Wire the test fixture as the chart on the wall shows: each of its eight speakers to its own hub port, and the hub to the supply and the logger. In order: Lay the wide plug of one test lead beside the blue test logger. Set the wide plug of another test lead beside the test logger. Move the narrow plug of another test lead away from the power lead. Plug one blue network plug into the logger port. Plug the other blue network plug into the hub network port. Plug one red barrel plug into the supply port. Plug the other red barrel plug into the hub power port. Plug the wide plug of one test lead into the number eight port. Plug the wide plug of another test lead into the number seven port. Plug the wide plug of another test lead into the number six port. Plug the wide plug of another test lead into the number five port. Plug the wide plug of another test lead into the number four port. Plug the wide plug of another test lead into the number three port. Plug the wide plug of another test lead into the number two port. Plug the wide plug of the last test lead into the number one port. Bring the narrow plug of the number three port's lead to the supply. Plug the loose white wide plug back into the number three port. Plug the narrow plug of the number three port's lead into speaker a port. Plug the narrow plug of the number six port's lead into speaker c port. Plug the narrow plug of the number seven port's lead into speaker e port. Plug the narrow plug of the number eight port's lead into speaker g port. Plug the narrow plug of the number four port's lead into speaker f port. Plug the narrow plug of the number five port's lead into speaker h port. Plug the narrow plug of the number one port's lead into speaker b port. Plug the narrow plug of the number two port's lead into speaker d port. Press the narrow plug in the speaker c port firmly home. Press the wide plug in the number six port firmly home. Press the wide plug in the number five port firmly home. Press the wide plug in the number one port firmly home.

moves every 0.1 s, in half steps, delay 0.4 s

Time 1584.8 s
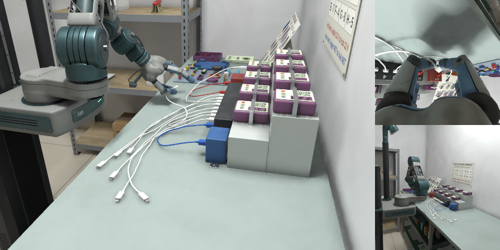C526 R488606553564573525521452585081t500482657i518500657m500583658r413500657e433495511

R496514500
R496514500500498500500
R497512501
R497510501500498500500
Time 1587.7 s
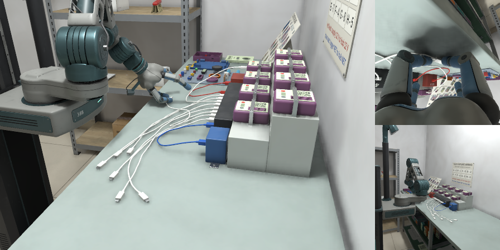C526 R484613553561573530516452586088t500472655i526500657m500579658r418500658e432499516

R507476504489490517500m500489500r512500500e526470441
R511474505486486522500m500489500r512500500
R512472506487484525500m500488500r512500500
R512474508487484525500m500488500r512500500
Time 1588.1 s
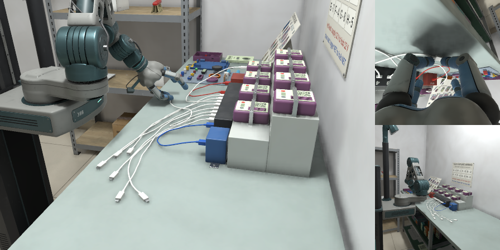C526 R484609553559575530515453587067t500477658i523500658m500564658r435500658e434495510

R508478506487486520500m500488500r512500500
R505484503491490513500m500487500r512500500
R504492502m500487500r513500500
R502498501498498504500m500487500r513500500
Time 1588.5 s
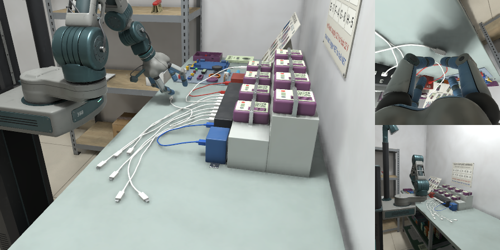C526 R486604555543586528513464592054t500477658i523500658m500550658r449500658e440490499

Rm500487500r513500500
Rt500502499i497500499m500493499r508500499
Rt500501500i499500500m500499500r501500500
Rt500503499i496500498m500495498r504500498
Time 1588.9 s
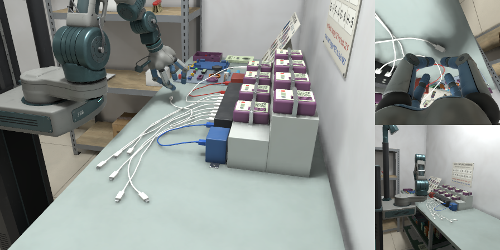C526 R487602555534590525510470595039t500477658i523500658m500535658r464500658e442489497

Rt500509495i486500493m500483493r516500493
Rt500499500i502500500m500496500r504500500
Rr498500502
Ri508500504r496500504
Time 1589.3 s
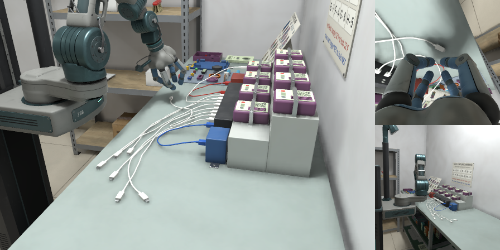C526 R487602555534591525510470595029t500479657i521500657m500527658r473500657e442489497

hold
Rt500495500i503500500m500498500r502500500
Rm500498500r502500500
Ri503500500m500498500r502500500
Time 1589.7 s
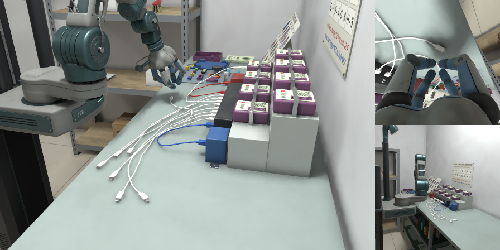C526 R487602555534591525510470595020t500480656i519500656m500519656r479500656e442489497

Ri503500500m500498500r502500500
Rm500498500r502500500
Rm500498500r502500500
Rm500498500r502500500
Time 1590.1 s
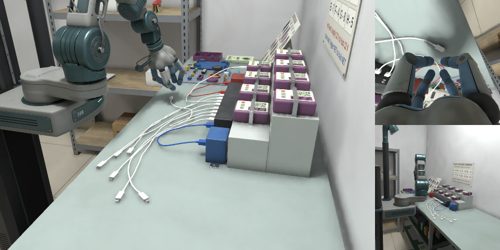C526 R487602555534591525510470595026t500475657i523500657m500520657r479500658e442489497

Rm500498500r502500500
Rm500498500r502500500
Rm500498500r502500500
Rm500498500r502500500
Rm500498500r502500500
Rm500498500r502500500
Rm500498500r502500500
R500500500500498500500m500498500r502500500
R500502500499492502500m500498500r502500500
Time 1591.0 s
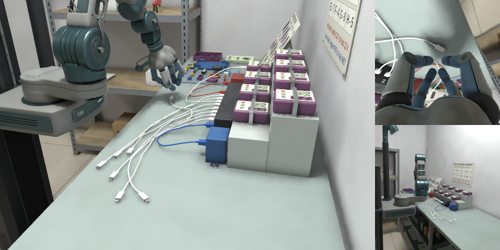C526 R487602555534591525510470595021t500474657i526500657m500514657r485500658e442489497

R500502500496484503500m500498500r502500500
R499504502495478504500m500498500r503500500
R497506501495472506500m500497499r503500499
R497506501494468508500m500497499r504500499
R499504502492466507500m500496499r504500499
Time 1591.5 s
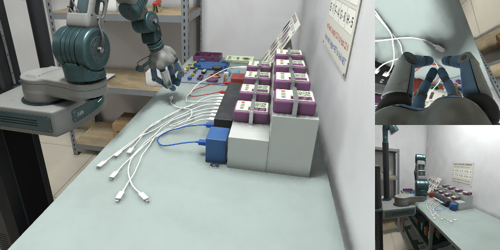C526 R487602555532591526506471595020t500474657i526500657m500512657r487500658e442489497

R499506502490466506500
R498506504490466506500r504500498
R496506503490466506500
R497506501490466506500
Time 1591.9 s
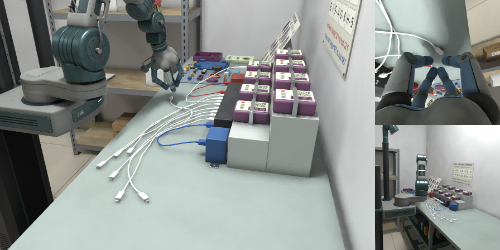C526 R486603555521594527484476596018t500474657i526500657m500511657r488500658e446490496

R499506502491466504500
R499506502491466504500
R497506501489468503500
R496506503490470502500
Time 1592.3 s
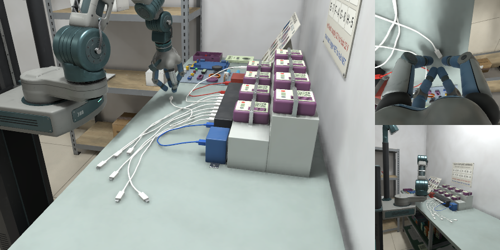C526 R485605556512596524464481591018t500474657i526500657m500511658r489500658e449491497

R496506503491470500500
R497504501493476501500
R499502502496484500500
R500502500496492500500
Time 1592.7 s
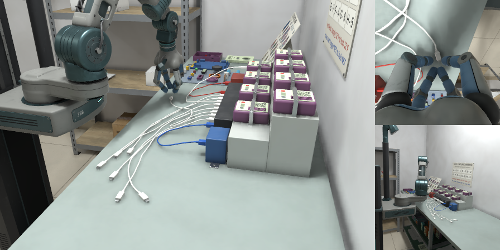C526 R485606556503598519443486581018t500474657i526500657m500511658r489500658e452493500

R500502500498498499500
hold
hold
R501504498
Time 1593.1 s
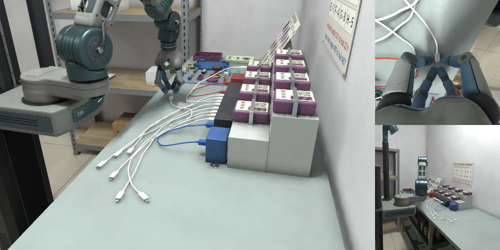C526 R484607556501599515431490571018t500474657i526500657m500511658r489500658e453494503

R501512498
R503520499499500502500
R503522499
R503520499
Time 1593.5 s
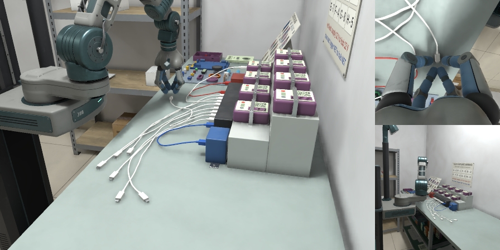C526 R484607556501599514431490571018t500474657i526500657m500511658r489500658e454494503

R502516501
R502512501
R503510499
R503506499
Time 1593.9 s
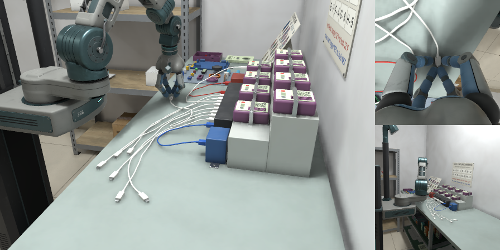C526 R485611556500599514431490571018t500474657i526500657m500511658r489500658e455495505

R503504499m500497498
Rm500498499
hold
hold
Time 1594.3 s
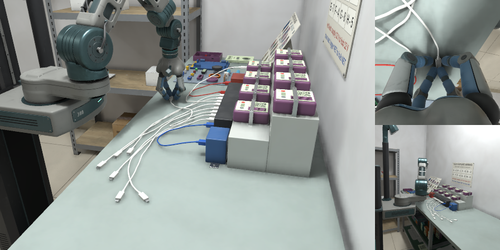C526 R485613556500599514431490571018t500474657i526500657m500510658r489500658e456497506

R501506494
R501506489
R501506485m500498499
R500508482r504500498
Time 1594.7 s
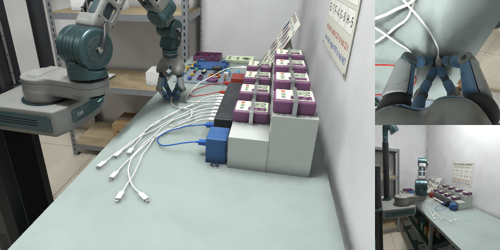C526 R485613556500599514431490571018t500474657i526500657m500511657r489500658e457497506

R499508479r505500498
R499508479
R497508480r504500498
R496510482
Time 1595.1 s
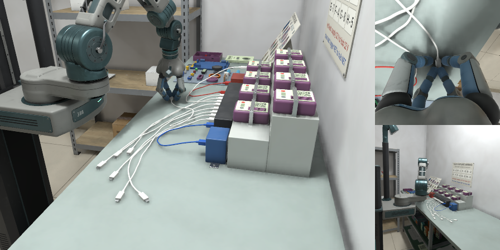C526 R485614555500599515431490571018t500474657i526500657m500511658r490500657e457497505

R493510487m500499500
R491510491m500499500
R494512495
R497516496
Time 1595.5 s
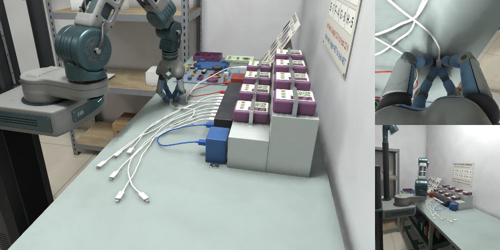C526 R485614551500599515431490571019t500474657i526500657m500512657r490500657e456496503

R499518497
R499520497r502500499
hold
Rt500500501
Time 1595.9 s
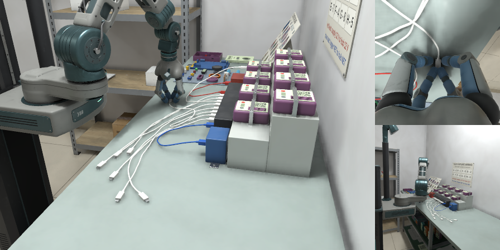C526 R484614550501599515431490571018t500474657i526500657m500511657r490500657e456496503

Ri499500500
Rt500501501i498500500
hold
R499516497
R499512497t500498500i502500501
R498506499t500496500
R498504499
R498502499t500499500
Rt500501500
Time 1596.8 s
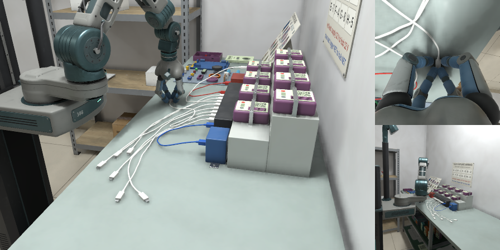C526 R485614550501599515431490571017t500475658i524500657m500511657r490500657e456496503

Rt500502500
hold
Rt500505500i494500500m500495500r504500500
Rt500505500
Rt500505500i494500500m500494500r505500500
Rt500505500i494500500m500495499
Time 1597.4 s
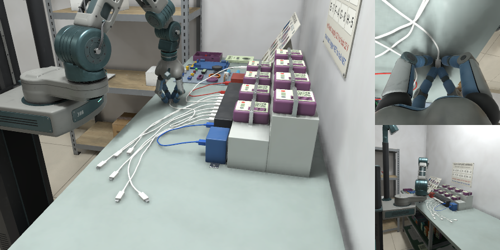C526 R484614550500599514431490571019t500473658i526500658m500511657r489500657e456496503

Rt500505500i494500500r504500499
Rt500505500i494500500m500496498
Rt500505500i493500499
Rt500505500i493500499
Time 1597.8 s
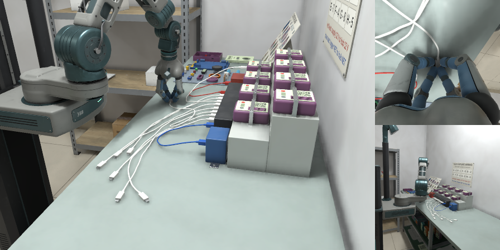C526 R484614550500599514431490571012t500480658i520500658m500510659r490500659e456495502

Rt500506500i492500499
Rt500506499i491500498
Rt500507499i491500498
Rt500504498i493500497m500494497r507500497
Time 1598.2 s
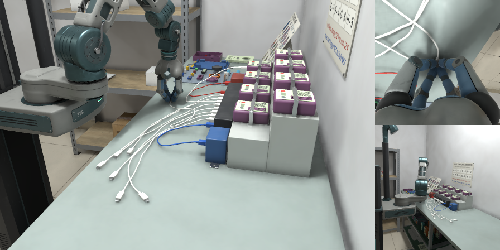C526 R484614550500599514431490571007t500485658i517500659m500511659r490500659e456495502

Rt500507496i488500494m500489494r511500494
Rt500510494i484500491m500484491r516500491
Rt500511494i483500491m500483491r517500491
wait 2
R502506501
R502502501
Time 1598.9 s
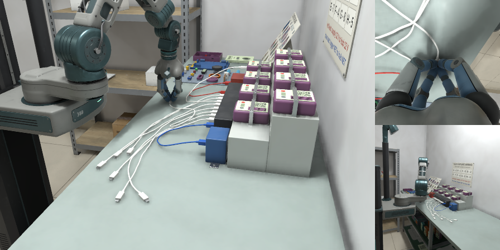C526 R484613550500599514431490571005t500487659i515500659m500510659r490500659e455495502

R500492500
R500478500
R501464498500504500500t500510495i485500492m500485492r515500492
R505456496503510499500t500509496i487500493m500487493r513500493
R511458492504520500500
R514462487504528500500
R516466486504532500500
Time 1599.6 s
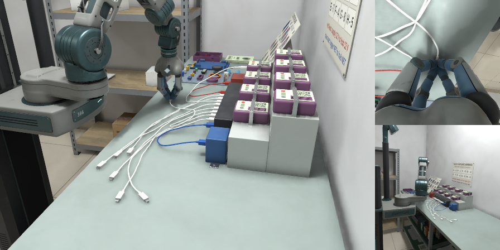C526 R484609550500599514431490572005t500487659i515500659m500510659r491500659e454493500

R518466487507536499500t500510495i485500493m500486492r514500492
R519466485508538497500i484500492m500484492r515500492
R517468484505536498500t500511494i483500491m500483491r517500491
R516468486505536498500
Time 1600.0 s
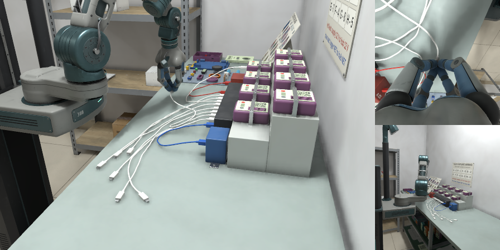C526 R487601548504598517446488583005t500487659i515500659m500510659r491500659e450490494

R520468488505536498500
R524460483504536497500
R531452482501538498500
R539444482500538500500
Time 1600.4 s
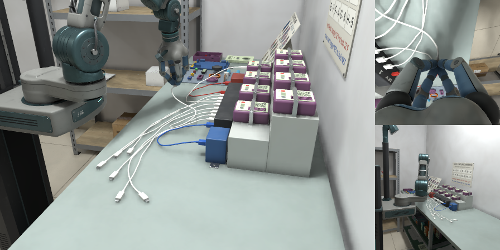C526 R491594545509598520467484593005t500487659i515500659m500510659r491500659e447488489

R547442479497536501500
R547450479497536501500
R543464482498538504500
R540480482498538504500
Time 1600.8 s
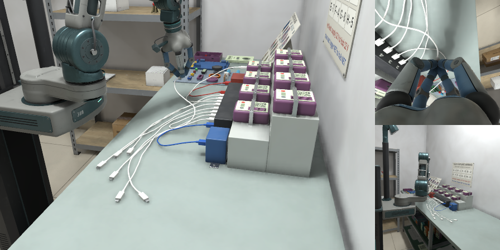C526 R498583541517597518497482598005t500487659i515500659m500510659r491500659e443485484

R537494485496536503500
R534500486496536503500
R534500486498538504500
R537500485498538504500
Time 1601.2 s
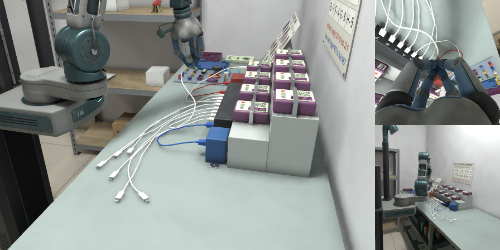C526 R507575537519598512525484596004t500487659i515500659m500510659r491500659e445485484

R535504484498536504500
R535512484498536504500
R537522485501536503500e531518514
R539532484501538503500e536522514
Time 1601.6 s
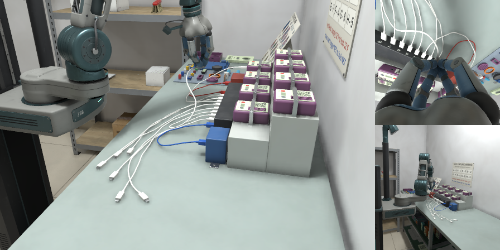C526 R515575533518598505550487585004t500487659i515500659m500510659r491500659e450487489

R539538482501538503500e539524516
R539542484499532502500
R539544484499526502500
R538542488502516501500
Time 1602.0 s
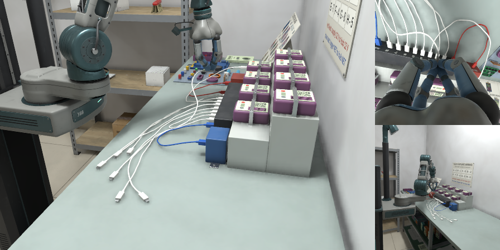C526 R523579530516599500572489568004t500487659i515500659m500510659r491500659e457491492

R532538490502508501500
R522530493
R513522496
R505516498
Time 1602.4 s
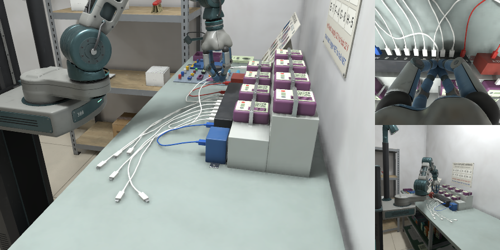C526 R530588527513599497584491554004t500487659i515500659m500510659r491500659e463494495

R503512499
R500508500
R500506500
hold
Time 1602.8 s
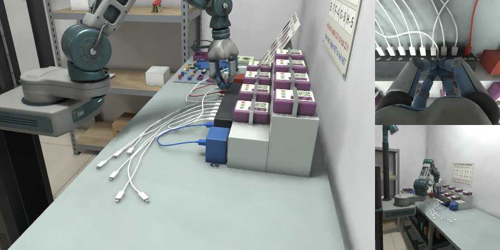C526 R535594526513599497585491552004t500487659i515500659m500510659r491500659e469499497

hold
Rt500497500i502500500
hold
hold
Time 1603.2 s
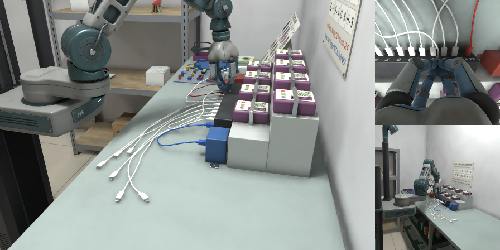C526 R535595526513599497585490552004t500487659i515500659m500510659r491500659e469499497

Rt500497500i502500500
Rt500497500i502500500
Rt500497500
Rt500497500i502500500
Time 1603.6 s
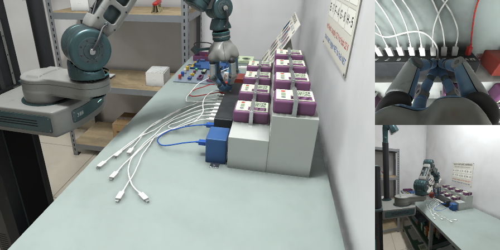C526 R535595526513599497585490552008t500483658i515500659m500510659r491500659e469499497

Rt500497500i502500500
Rt500497500i502500500
Rt500497500i502500500
Rt500497499i503500500
Rt500496500i504500501
R498504499498500499500t500496500i502500500
R497504501498500495500i502500500
R496506500497500489500t500499500i502500500
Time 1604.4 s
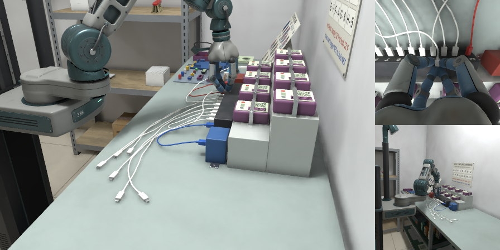C526 R535595526513599497585490552014t500477658i519500658m500510659r491500659e469499497

R495506502495500479500i502500500
R492508503494500472500i502500500
R490508502492500467500i502500500
R490508502490500466500i502500500
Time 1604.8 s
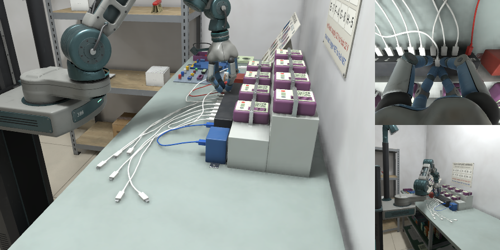C526 R535595526518598496585487552018t500473658i522500659m500510659r491500659e467498497

R492508503489500465500i502500500
R493508501490500468500i502500500
R495506502493500474500i502500500
R496506500495500484500i502500500
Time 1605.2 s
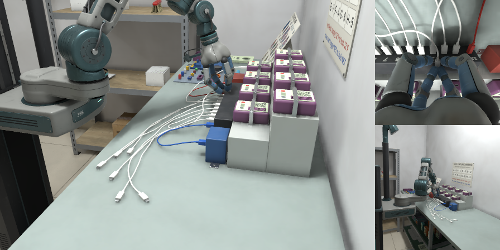C526 R534596526540591491580471553018t500473658i524500659m500510659r491500659e460495499

R497504501497500492500i502500500
Ri502500500
Ri502500500
Ri502500500
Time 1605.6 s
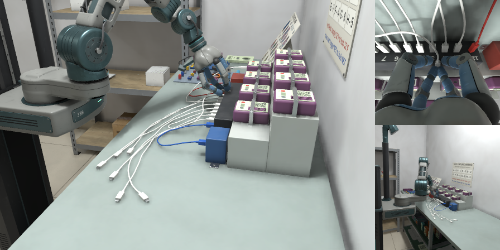C526 R533596526555582487573459554018t500473658i526500659m500510659r491500659e457495502

hold
R498502499499500497500t500501499i501500499
hold
R500504500498500495500i499500499
R500504500
R497502501499500497500
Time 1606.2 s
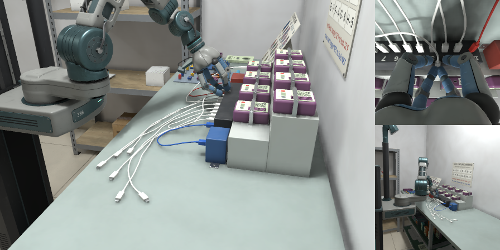C526 R533596526558581486572458555018t500473658i529500659m500510659r491500659e456495504

hold
hold
R500502500t500504500i495500500m500496498r503500498
hold
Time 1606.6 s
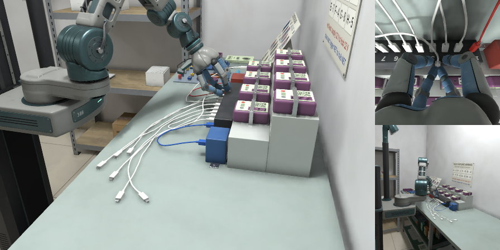C526 R533596526560579485571456555017t500474657i529500658m500510659r491500659e456496505

Rt500504500i495500500m500497498r503500498
Rt500504500i495500500r503500498
Rt500504500i495500500
Rt500504500i497500500
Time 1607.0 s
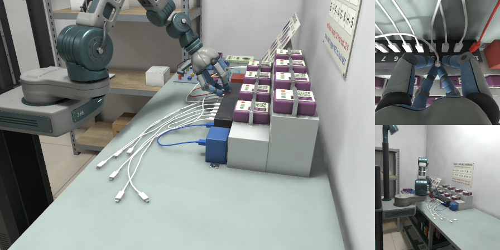C526 R533596526560578485571456555015t500477657i525500658m500511660r490500659e456496505

Rt500505497i490500495m500487493r512500493
R497500501t500514492i476500486m500473482r527500482
R493498501t500522486i464500476m500461470r538500470
R487496504t500517491i472500483m500468477r532500477
R482494504t500514492i475500485m500470479r530500479
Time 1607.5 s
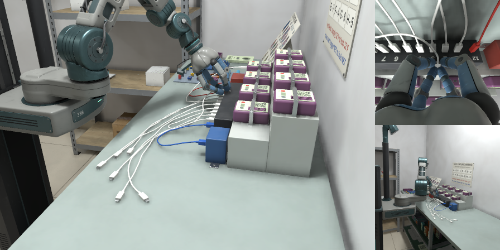C526 R533596526560578485571456555010t500481657i521500658m500511659r490500659e456496505

R479492505
R479494505r530500480
R484496505
R489498503
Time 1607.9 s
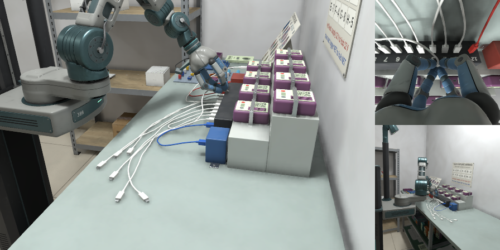C526 R531596527560578485571456555007t500483655i519500657m500509658r492500658e454495505

hold
R498500499
hold
hold
